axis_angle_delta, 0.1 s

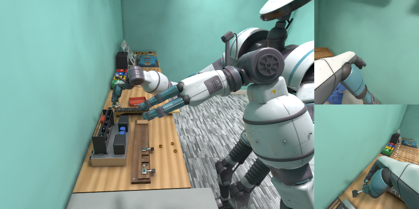R 819 -311 189, 42 9 -90, 19 -98 -1, 0, tips 20 43 153, 25 71 155, 9 55 80. L 660 298 506, 60 -57 -56, -71 -70 -5, 119, tips 21 14 152, 30 -130 154, 6 -130 154. Base. Camera 764 724 738, -18 -85 -49, -98 19 3

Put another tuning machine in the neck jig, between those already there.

right position: -0.9 2.8 5.2; rotation: 0.10 0.03 0.99 10.3; thumb: 0.3 1.0 -0.3; index: 0.1 -1.0 -0.3; middle: 0.0 0.1 -0.1
left position: 0.0 0.0 0.0
base: 0.0 0.0 0.0
